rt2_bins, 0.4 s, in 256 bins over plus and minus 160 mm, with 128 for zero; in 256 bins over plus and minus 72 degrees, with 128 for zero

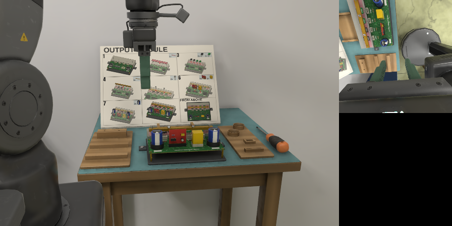R 327 -233 223, 0 -1 -100, -100 8 0, 47. Base. Camera -345 -162 360, 94 -18 -30, -19 -98 0

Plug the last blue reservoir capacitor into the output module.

0 128 128 128 128 128 128 147 128 128 128
